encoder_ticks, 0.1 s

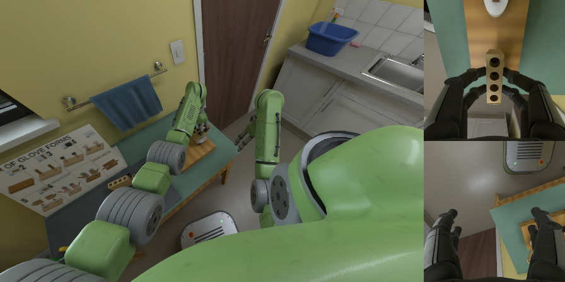R joints 26 -41 95 65 105 165 -11, 381 -343 218, 0 0 -100, 0 100 0, 126, tips 18 -74 147, 18 74 147, -18 74 147, -18 -74 147. L joints -34 52 10 37 138 123 10, 583 -140 165, -1 0 -100, 94 33 -1, 21, tips 19 18 146, 18 -18 146, -18 -18 146, -18 19 146. Torso joints 729. Base. Camera 99 -27 803, 51 -19 -84, -36 -93 0
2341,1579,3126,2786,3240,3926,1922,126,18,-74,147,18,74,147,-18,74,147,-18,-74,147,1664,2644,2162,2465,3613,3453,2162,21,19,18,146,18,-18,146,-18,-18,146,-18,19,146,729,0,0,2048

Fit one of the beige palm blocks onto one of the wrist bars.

2341,1579,3126,2786,3240,3926,1922,126,18,-74,147,18,74,147,-18,74,147,-18,-74,147,1664,2642,2162,2466,3613,3452,2163,6,19,3,139,18,5,136,-18,2,137,-18,-1,137,729,0,0,2048
